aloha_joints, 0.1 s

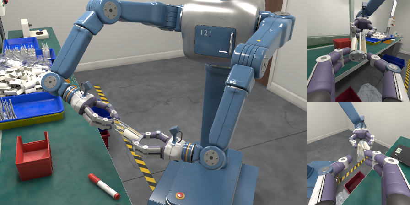R joints 111 27 65 51 -84 -51, 606 -226 153, 1 92 -38, 100 1 5, 27, tips 0 -23 145, 12 21 147, -12 22 147. L joints 90 -11 51 99 -83 -52, 622 -118 111, 0 -100 0, -100 0 0, 35, tips 0 26 145, 12 -27 147, -12 -25 147. Torso joints 670. Camera 1336 231 668, -81 -34 -47, -39 92 0
[1.568, -0.199, 0.884, 1.723, -1.446, -0.911, 0.27, 0.000, 0.026, 0.145, 0.012, -0.027, 0.147, -0.012, -0.025, 0.147, 1.938, 0.463, 1.128, 0.891, -1.468, -0.890, 0.22, 0.000, -0.023, 0.145, 0.012, 0.021, 0.147, -0.012, 0.022, 0.147, 0.670]

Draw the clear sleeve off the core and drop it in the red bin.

[1.567, -0.199, 0.882, 1.723, -1.446, -0.911, 0.16, 0.000, 0.019, 0.144, 0.012, -0.021, 0.146, -0.012, -0.021, 0.146, 1.931, 0.464, 1.125, 0.900, -1.476, -0.904, 0.15, 0.000, -0.018, 0.145, 0.012, 0.016, 0.147, -0.012, 0.017, 0.147, 0.670]
